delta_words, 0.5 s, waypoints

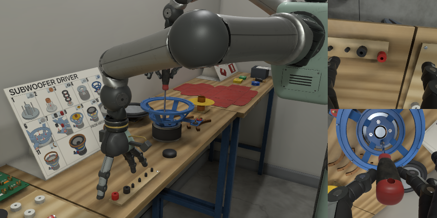R 23 275 1234, -5 100 4, -96 -4 -26, 26, tips 0 -16 145, 23 79 144, 0 28 149, -23 79 145. L -108 458 749, 1 100 -1, -48 0 -88, 126, tips 0 73 146, 23 -99 132, 0 -73 147, -23 -94 136. Base. Camera 1380, 1 32 95, 100 -3 0

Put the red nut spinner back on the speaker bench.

R left 1 up 33 ccw 6 close 14t500515493i500500500m500472489r500500500 L right 0 close 16t500490499i500496497m500512500r500492493 B500500500
